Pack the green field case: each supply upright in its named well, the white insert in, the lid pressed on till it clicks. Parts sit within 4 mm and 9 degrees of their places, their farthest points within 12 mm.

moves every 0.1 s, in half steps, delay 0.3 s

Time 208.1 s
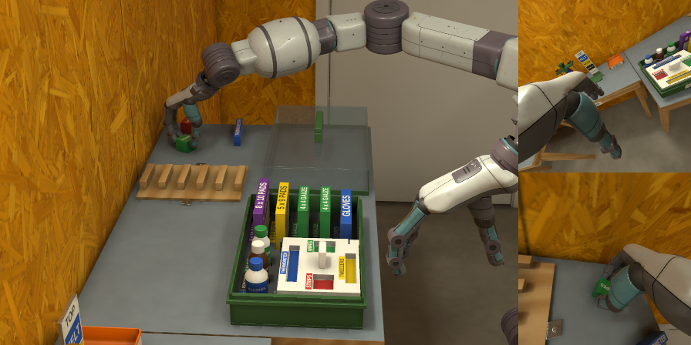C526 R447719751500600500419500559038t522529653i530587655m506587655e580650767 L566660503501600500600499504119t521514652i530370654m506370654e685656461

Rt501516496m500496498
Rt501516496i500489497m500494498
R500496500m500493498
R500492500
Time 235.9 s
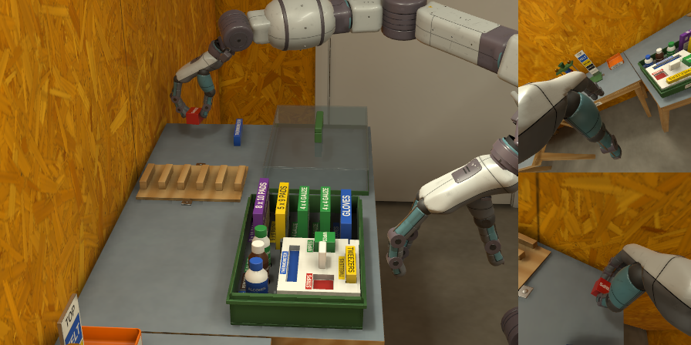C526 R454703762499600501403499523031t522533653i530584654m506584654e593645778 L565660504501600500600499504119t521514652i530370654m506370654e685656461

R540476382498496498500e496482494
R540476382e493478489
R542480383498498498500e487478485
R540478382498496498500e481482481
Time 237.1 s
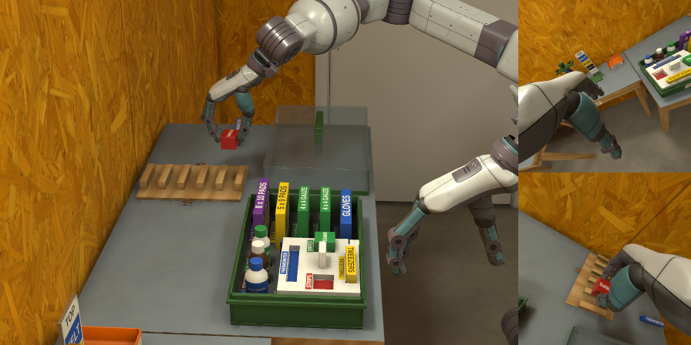C526 R481689687500600501401500517031t522533653i530584654m506584654e587632770 L566660504501600500600499504119t521514652i530370654m506370654e685656461

R540486382500498498500e458472437
R540488382500496498500e458474433
R542488383e459474427
R542488383e459476423
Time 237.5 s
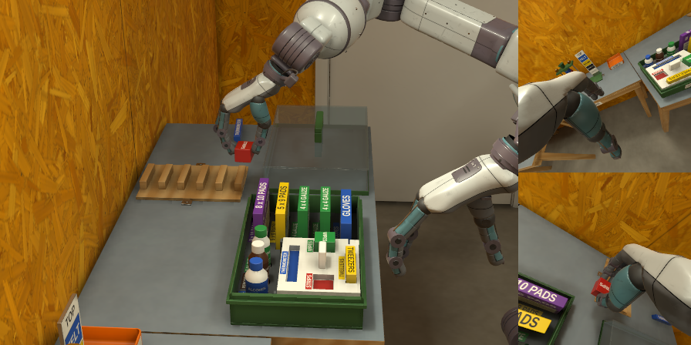C526 R490686662500600500401499514031t522533653i530584654m506584654e579626759 L566660504501600500600499504119t521514652i530370654m506370654e685656461

R540488382498496500500e461478419
R540492382e464480415
R540492382500496500500e466480411
R540492382e466484406
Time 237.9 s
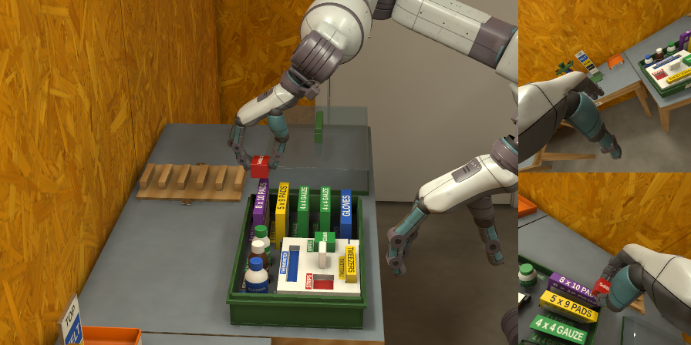C526 R500684636500600501401500512031t522533653i530584654m506584654e570621744 L566660504501600500600499504119t521514652i530370654m506370654e685656461

R542492383500498500500e471484402
R542496383500496500500e475486398
R542496383e479488396
R540498382498498500500e483492397
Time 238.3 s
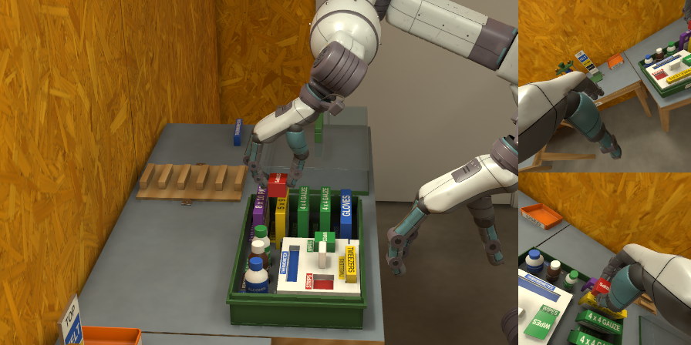C526 R508682611500600500401500510031t522533653i530584654m506584654e563617724 L565660504501600500600499504119t521514652i530370654m506370654e685656461

R540504382498496500500e487494393
R540514386e491498391
R537524396
R532538414500498500500
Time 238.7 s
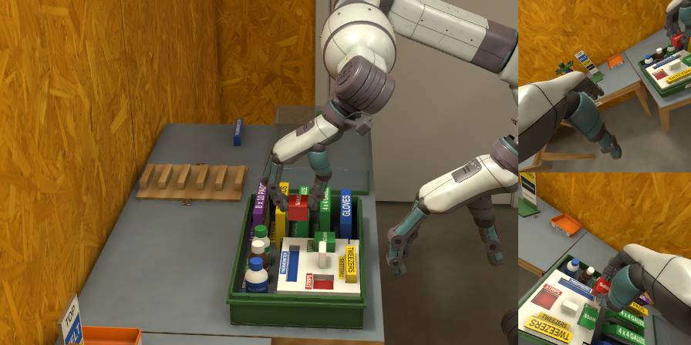C526 R518681586500600500400500508031t522533653i530584654m506584654e558614702 L566660504501600500600499504119t521514652i530370654m506370654e685656461

R522548439
R513552461498498500500e495522460
R507544480
R505534492
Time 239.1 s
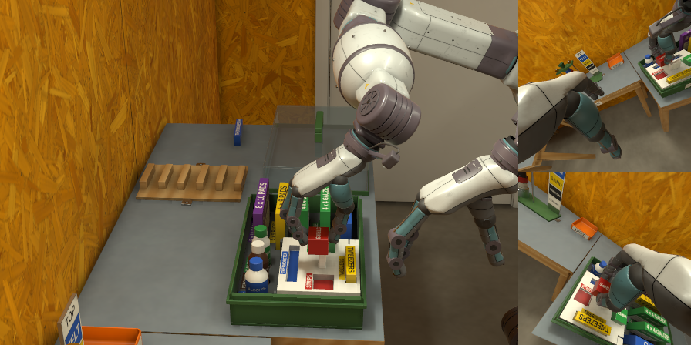C526 R525688565500600501400500506031t522533653i530584654m506584654e556616680 L566660503501600500600499504119t521514652i530370654m506370654e685656461

R502524498
R500516500
R498508500
R500504500
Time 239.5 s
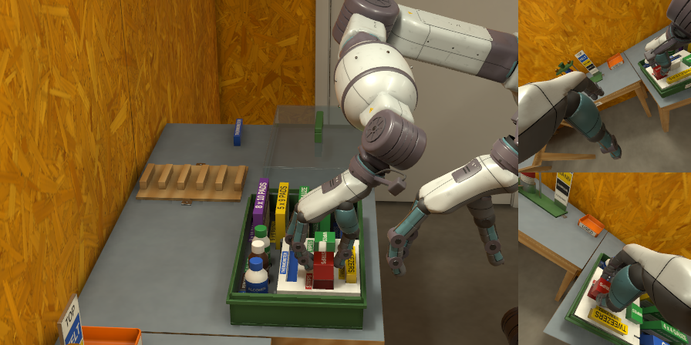C526 R527696561500600500400500505031t522533653i530584654m506584654e555620674 L566660504501600500600499504119t521514652i530370654m506370654e686656461

hold
hold
hold
R498506500502498502500
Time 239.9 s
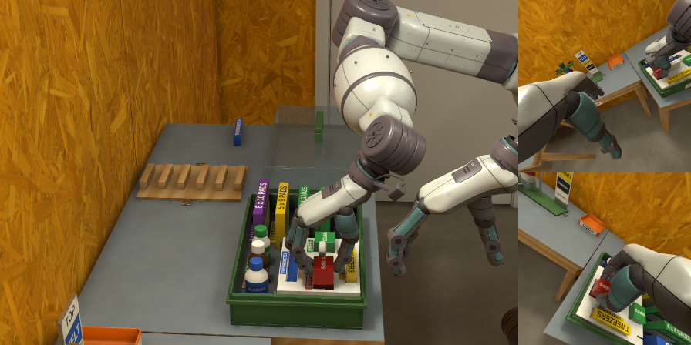C526 R527698561500600500400500505031t522533653i530584654m506584654e555622674 L566660504501600500600499504119t521514652i530370654m506370654e686656461

R498512498
R500514498
R500514500
R502510500
R500506500
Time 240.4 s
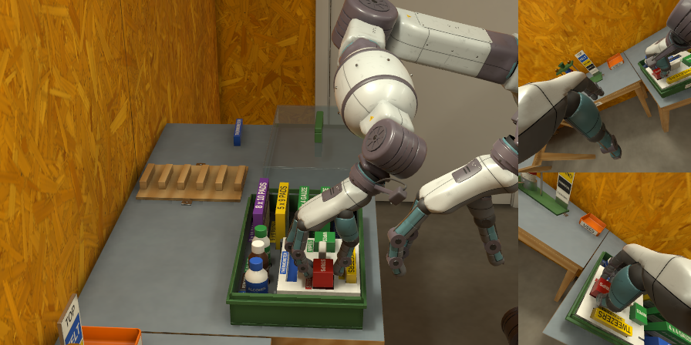C526 R527700561499600501400499505031t522533653i530584654m506584654e555622673 L566660504501600500600499504119t521514652i530370654m506370654e686656461

R500502500
hold
hold
R500504500t500510498i499493499m500496499
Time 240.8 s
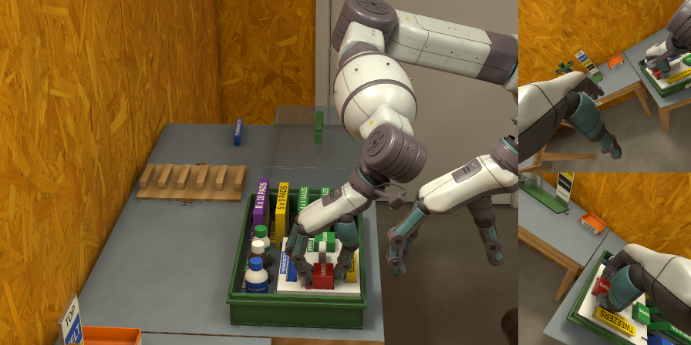C526 R527702561500600501400499505031t522533653i530584654m506584654e554624673 L566660504501600500600499504119t521514652i530370654m506370654e686656461

R500506500t500503500i500498500m500499500
Rt500499500i500501500m500501500
hold
Ri500501500m500501500
Rt500499500i500501500m500501500
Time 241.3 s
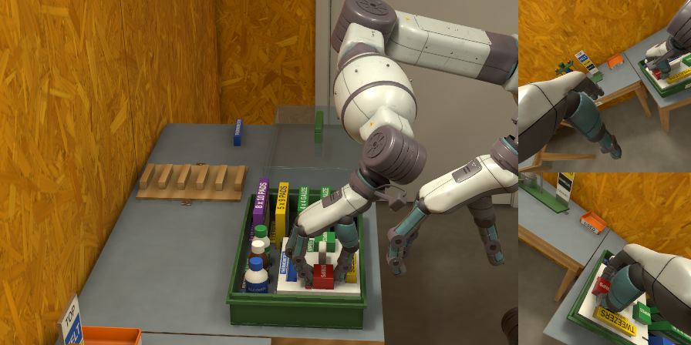C526 R527703561500600501400499505032t521532653i530584655m506584654e554624673 L566660504501600500600499504119t521514652i530370654m506370654e686656461

Rt500498500i500502500m500502500
Ri500502500
Rm500502500
Rt500499500
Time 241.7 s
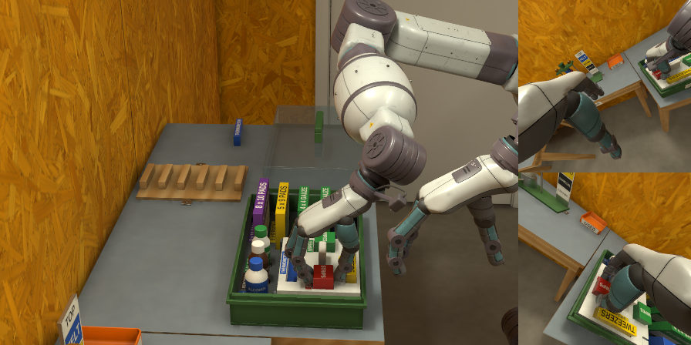C526 R527703561499600501400499505034t521531653i530586655m506586654e554624673 L566660504501600500600499504119t521514652i530370654m506370654e686656461

R500498500t500499500
R500488502
R500472506t500499500e506480506
R497452514e509468517
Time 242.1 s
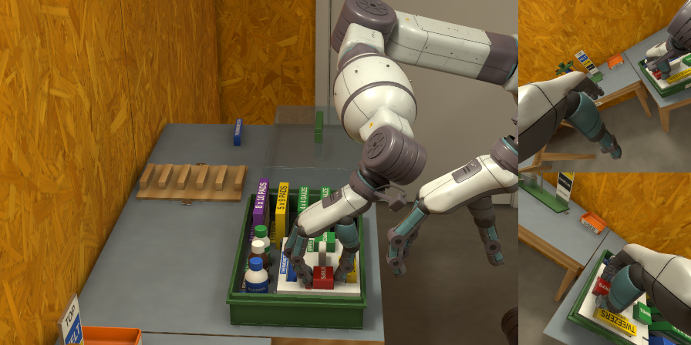C526 R527703561499600501400499505038t521529653i530588655m506588655e554624673 L566660504501600500600499504119t521514652i530370654m506370654e686656461

R494440530t500502500i500498500m500497500e508468535
R488438559t500504500i500495500m500495500e508468565
R482448585t500504500m500495500e508472587
R479464601t500500501i500499500m500499500e509480599
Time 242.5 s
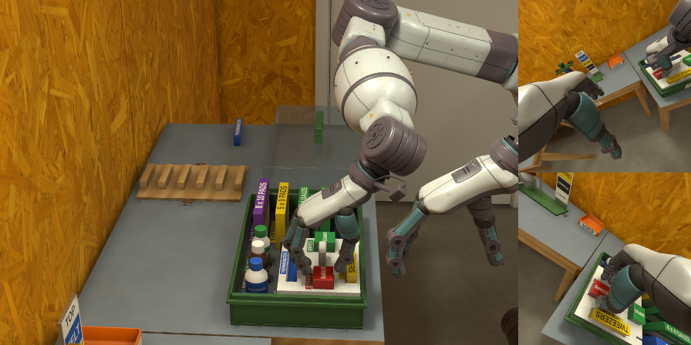C526 R526697562499600501400499505039t521528653i530588655m506588655e555620675 L565660503501600500600499504119t521514652i530370654m506370654e685656461

R479480607t500504499i500498499m500499499e511490605
R479494607t500501500i500499500m500499500e513500607
R479502607t500503500e515508603
R477504609t501506499i500496500m500498500e521506604
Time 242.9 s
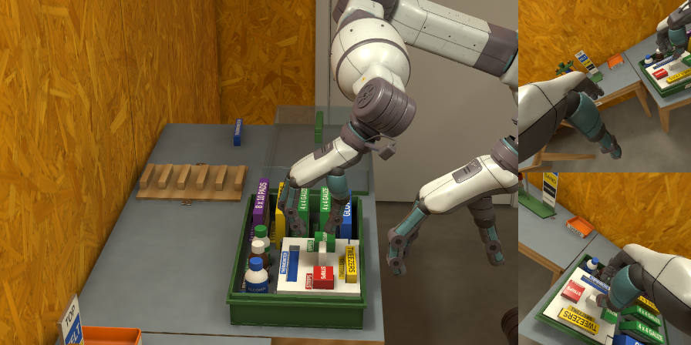C526 R523686578499600500400499504031t521531653i530584655m506583655e557615692 L566660504501600501600499504119t521514652i530370654m506370654e686656461

R477504609t500501500i500499500m500499500e525508602
R479504609t500499500e529512602
R479508609i500502500m500501500e531518598
R479508607e536518595
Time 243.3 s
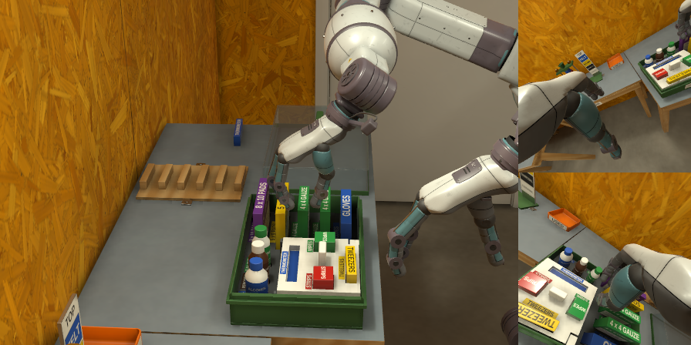C526 R518686602499600500400499504027t522534653i530582654m506582654e560615715 L566660503501600501600499504119t521514652i530370654m506370654e686656461

R477508607e540520593
R479506607e544522591
R479506607e548520587
R479508607e550522584
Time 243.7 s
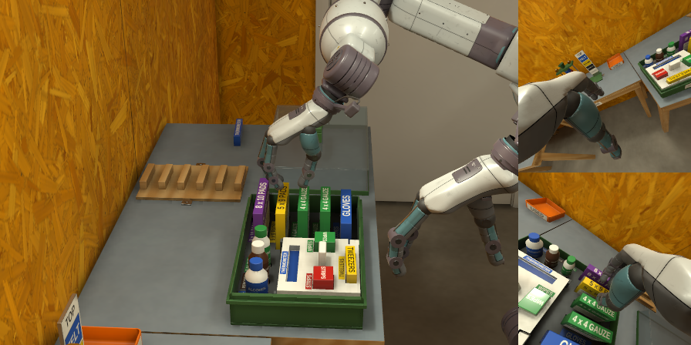C526 R513687625499600500400499504028t521534653i530582654m506583654e567619737 L566660504501600501600499504119t521514652i530370654m506370654e686656461

R477508609e553524580
R479510609e555526576
R479510607500500500500e557526572
R477510607e558528568
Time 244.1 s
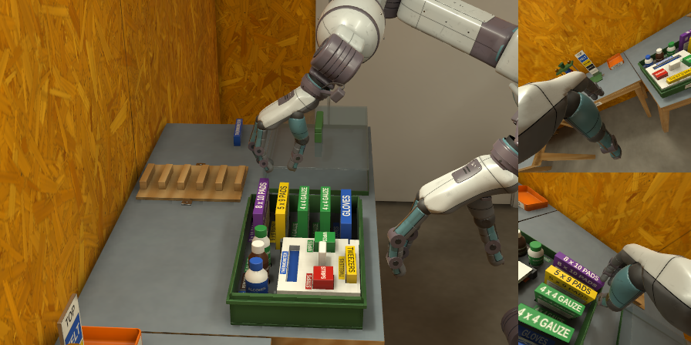C526 R508688648499600500400499504028t521534653i530582654m506583654e577624756 L566660504501600501600499504119t521514652i530370654m506370654e686656461

R477508607e558524562
R479510609500500500500e556528556
R479510607e557526552
R479512607e553528546
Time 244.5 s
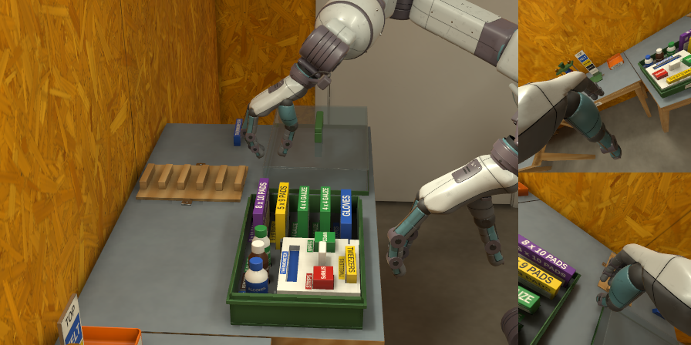C526 R503690671499600500400499504028t521534653i530582654m506583654e589629771 L566660504501600501600499504119t521514652i530370654m506370654e686656461

R479512607e553522542
R477512607
R479510607
R479512609e544520529
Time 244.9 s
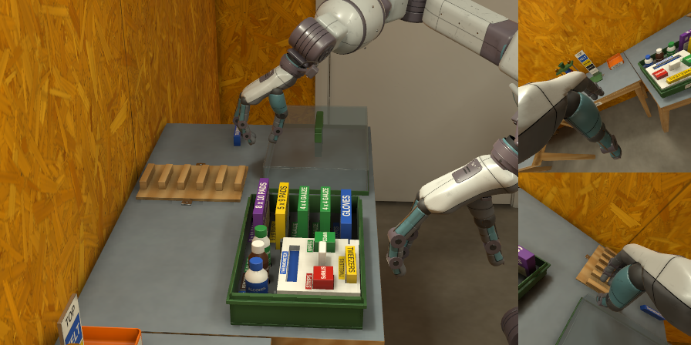C526 R498692695499600500400499504028t521534653i530582654m506583654e601635782 L566660504501600501600499504119t521514652i530370654m506370654e686656461

R477514607
R479514607
R479516607
R479514607e531514516
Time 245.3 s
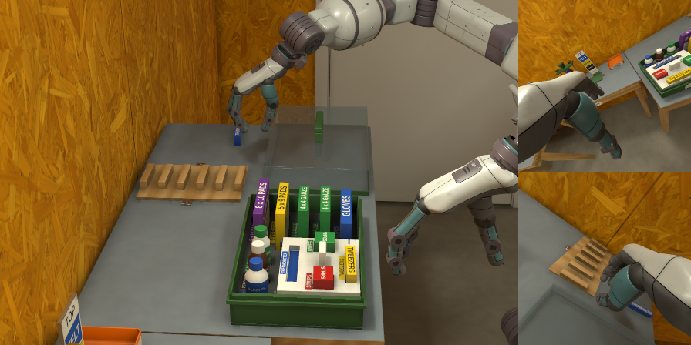C526 R494695718500600500400500504028t521534653i530582654m506583654e611640790 L566660504501600501600499504119t521514652i530370654m506370654e686656461

R477514607e523508512
R479516607e517510509
R479520603e514510507
R482524593
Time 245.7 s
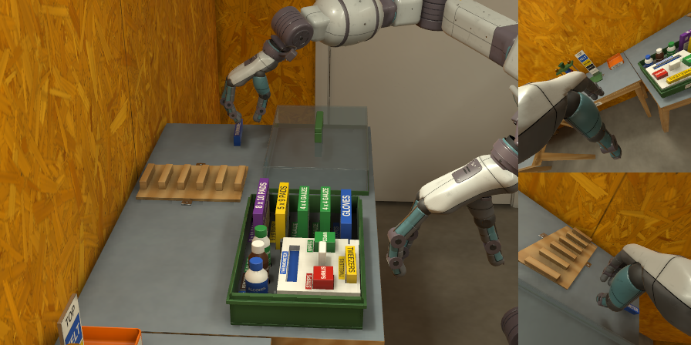C526 R489698741500600500400500504028t521534653i530582654m506583654e618644794 L566660504501600500600499504119t521514652i530370654m506370654e686656461

R483526579
R488528559
R491526540
R497524522
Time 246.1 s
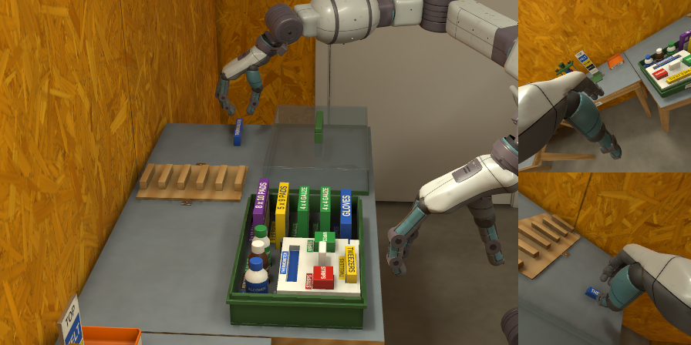C526 R484702763500600500400500504028t521534653i530582654m506583654e621646795 L566660504501600500600499504119t521514652i530370654m506370654e685656461

R499518508
R500512500
hold
R500502500
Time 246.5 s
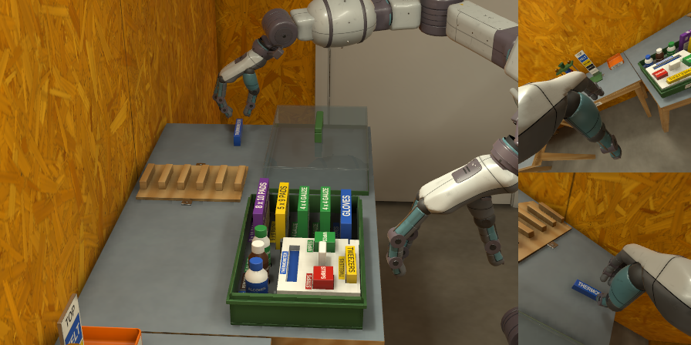C526 R482708772500600500400500504028t521534653i530582654m506583654e621649796 L566660504501600500600499504119t521514652i530370654m506370654e685656461

hold
hold
R500514500500498500500
R500528502
R500536502
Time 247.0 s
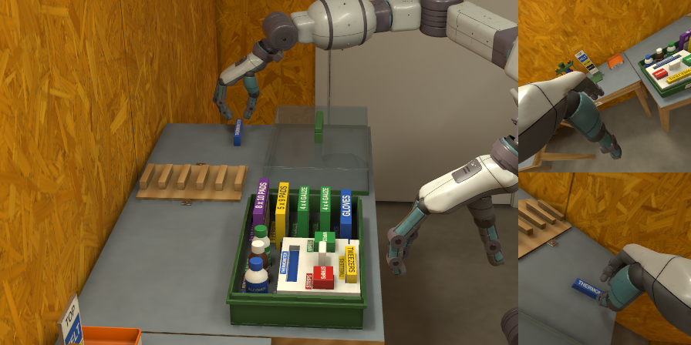C526 R482710772499600500400499504028t521534653i530582654m506583654e621649796 L566660504501600500600499504119t521514652i530370654m506370654e685656461

R500534500t500501500m500499500e498502500
R500528500t500505500i500496500m500495500
R500518500
R502512500m500495500
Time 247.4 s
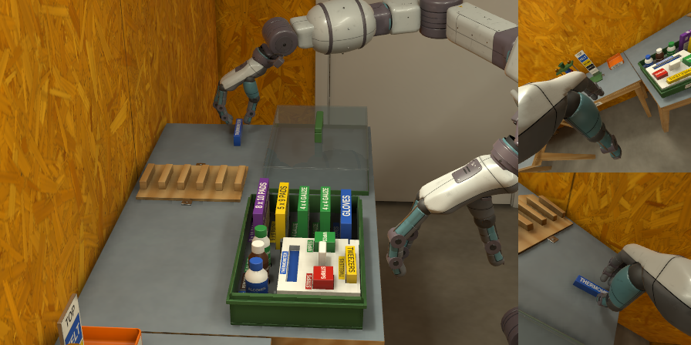C526 R482714773499600500400499503028t521534653i530582654m506583654e621650796 L566660504501600500600499504119t521514652i530370654m506370654e685656461

Rt500504500i500496500m500495500
Ri500496500m500495500
Rt500503500i500496500m500495500
Rt500499500i500496500m500501500
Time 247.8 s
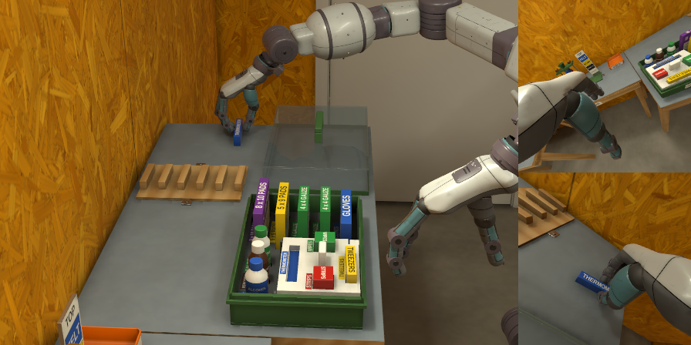C526 R482719773499600500400499503020t522538653i530579654m506578654e620651796 L566660503501600500600499504119t521514652i530370654m506370654e686656461

Rt500504499i500499499m500499499
Rt501512497i500495498m500497498
Rt502519495i499491497m501494498
R500496500t501518494m501494497
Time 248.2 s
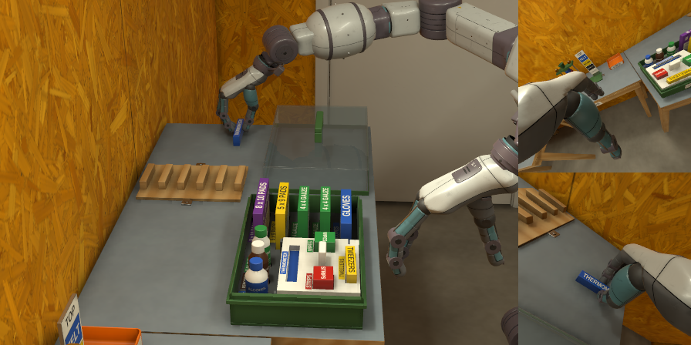C526 R482719773499600500400499503015t522539653i530575655m506574655e620651796 L566660503501600500600499504119t521514652i530370654m506370654e686656461

R500490500i499488496m501493497
R498482500t501517494m500492497
R500476500
R500478500t501517495
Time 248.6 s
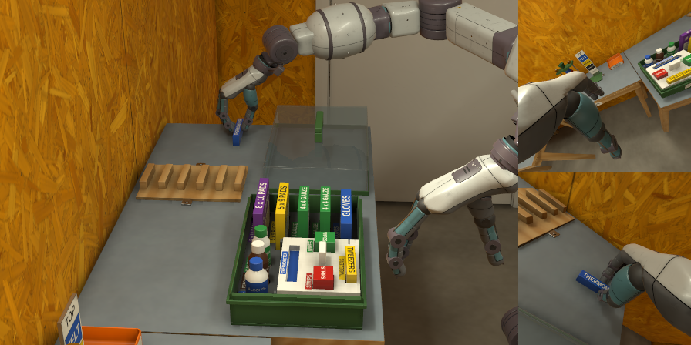C526 R482719773499600500400499503013t522542653i530575654m506575654e621651796 L566660504501600500600499504119t521514652i530370654m506370654e686656461

R500484500
hold
hold
R500500500
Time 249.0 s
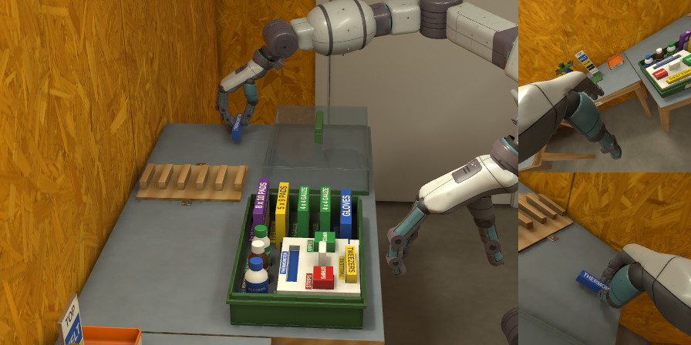C526 R482714773499600500400499503012t522542653i529575654m506574654e621650796 L566660504501600500600499504119t521514652i530370654m506370654e686656461

hold
R500498498
R501496490
R503492478
R507484460
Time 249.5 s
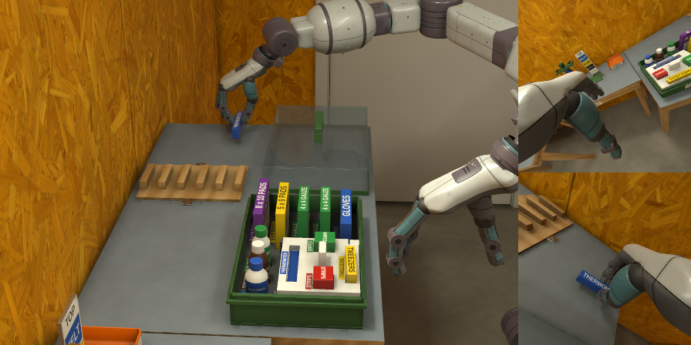C526 R482714773499600500400499503012t522542653i529575654m506574654e621650796 L566660504501600500600499504119t521514652i530370654m506370654e686656461

R510478443e496488500
R511470421e494482496 Le498502500
R514464405e488482493
R517464399e485482491
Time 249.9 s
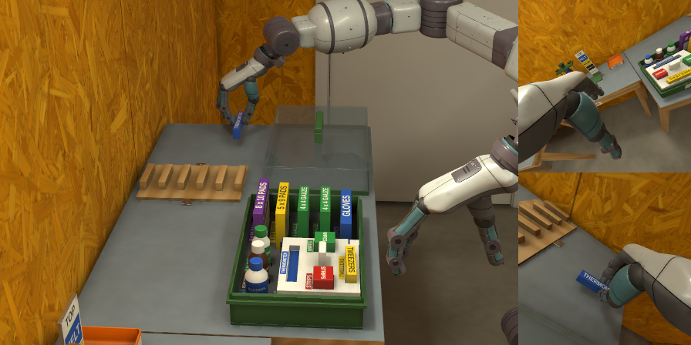C526 R483711766499600500400499503012t522542653i529575654m506574654e621650796 L565660504501600500600499504119t521514652i530370654m506370654e686656461

R515462397
R515464397
R517466397
R515466397498498500500e471476482
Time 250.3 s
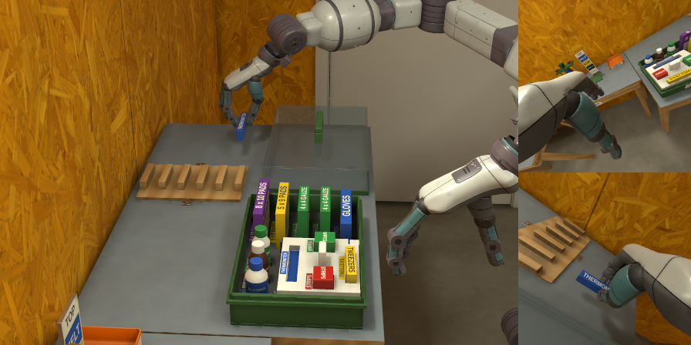C526 R486704746499600501400499504012t522541653i529575654m506574654e619646794 L565660503501600500600499504119t521514652i530370654m506370654e685656461

R515468397e465474478
R517468395e464472475
R517472395e460470471
R515472395
